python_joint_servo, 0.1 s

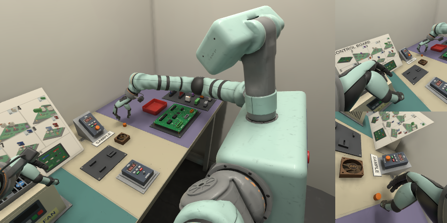R joints 83 42 -50 74 92 -75 24, 685 -96 53, 0 0 -100, 75 66 0, 32, tips 13 17 104, 20 61 105, 5 61 105. L joints 63 120 -46 112 159 -53 18, 481 332 217, -9 -52 -85, -99 17 0, 32, tips 13 -9 104, 13 -70 105, 5 -37 62. Torso joints 139. Base. Camera 94 417 564, 46 -71 -54, -85 -53 -2
right.servo_j([1.454, 0.734, -0.867, 1.286, 1.605, -1.309, 0.421])
right.gripper.move(0.032)
right.move_thumb(0.013, 0.017, 0.104)
right.move_index(0.020, 0.061, 0.105)
right.move_middle(0.005, 0.061, 0.105)
left.servo_j([1.103, 2.096, -0.798, 1.954, 2.773, -0.917, 0.306])
left.gripper.move(0.032)
left.move_thumb(0.013, -0.009, 0.104)
left.move_index(0.013, -0.070, 0.105)
left.move_middle(0.005, -0.037, 0.062)
torso.move(0.139)
base.move(0.000, 0.000, 0.000)

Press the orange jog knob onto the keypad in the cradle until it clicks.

right.servo_j([1.442, 0.727, -0.869, 1.280, 1.590, -1.294, 0.415])
right.move_thumb(0.012, 0.017, 0.105)
right.move_index(0.020, 0.062, 0.105)
right.move_middle(0.005, 0.061, 0.106)
base.move(0.000, 0.000, 0.001)
